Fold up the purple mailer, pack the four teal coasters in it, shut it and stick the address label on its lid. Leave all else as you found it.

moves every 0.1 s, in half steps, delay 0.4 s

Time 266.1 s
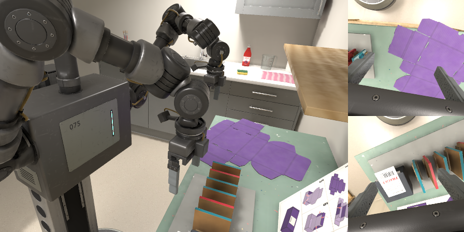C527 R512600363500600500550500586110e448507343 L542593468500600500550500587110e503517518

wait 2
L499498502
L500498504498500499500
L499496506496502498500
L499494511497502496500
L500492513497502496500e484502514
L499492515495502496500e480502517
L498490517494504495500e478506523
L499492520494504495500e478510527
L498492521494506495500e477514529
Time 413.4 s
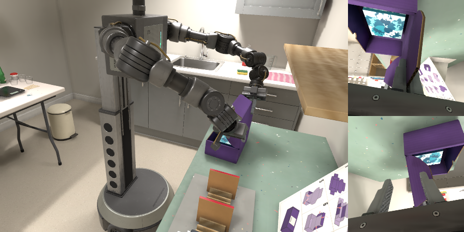C527 R567616441546569556417511555050e477536407 L597616497474571434588490454002e576550592

R501500538
R503500539
R508500538
R513500537500500500497
R516500535
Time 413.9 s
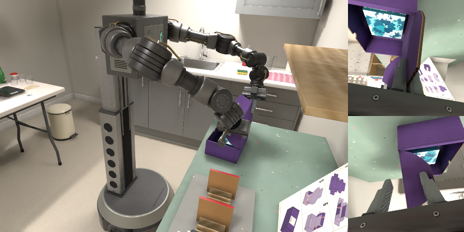C527 R570618451540570559412511546050e484536411 L597616497474570434588490454002e576550592

R520498528500500500486
R521496521
R518496513501500498483e517498511
R514498503e514496507
R510500498500500500490
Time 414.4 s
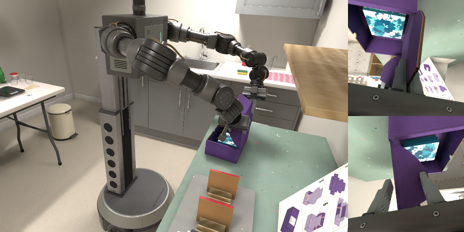C527 R574618460540571559412511546037e489537414 L597616497474570434589490455002e576550592

R509502495500500500490
R504504497500500500493
R501502498500500500495
hold
hold
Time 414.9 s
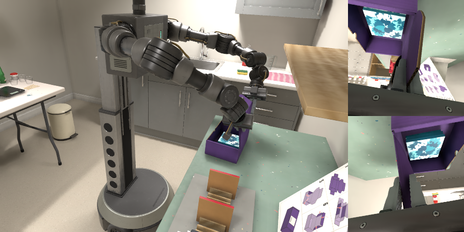C527 R578618461540570559412511546011e492537416 L597616497474571434588490455002e576550592

L500498500499500502515
hold
hold
R500502500
L504506511495500502500
L513510529487502505500
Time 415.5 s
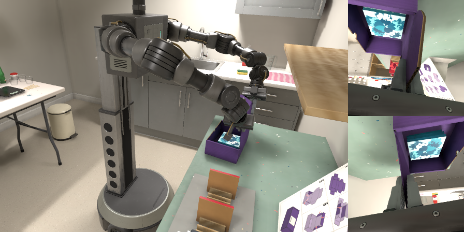C527 R578618461539570559412511546007e492537416 L597615497474570434588490454011e576550592

L523512545482502509494
L525512548479502510500
L518510536482494509500
L506508519490482506500
L497502505495468502500
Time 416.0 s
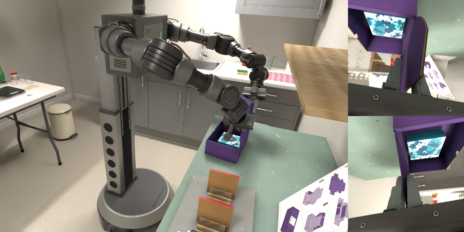C527 R578618461539570559412511546006e493537416 L599616501472565430588489454017e576552595

L492500503495456502500e493546590
L491498505495450502500
L490498502494446504500
L492498498494444504500
L488500497494444504500
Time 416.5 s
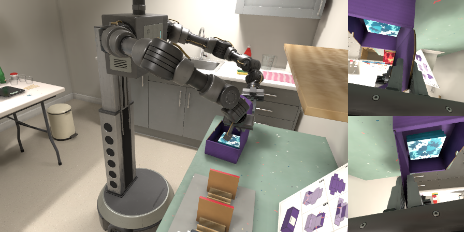C527 R578618461539570560412511546006e492538416 L601619507485555418596489476012e576564615

L488500497494444504500
L489500495494444504500
L488500492495444502500
L487502491495444502500e479544465
L489502490495446502500e480540455
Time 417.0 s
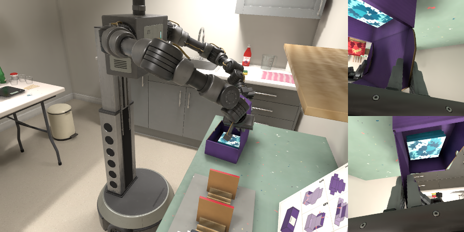C527 R578618461539570560412511545007e492538416 L599618508523551417597492521012e571575626

L492502489494446504500e481536444
L492502489494448504500e488522434
L494502490496450503500e497500425
L494502490496454503500
L494502490497456501500
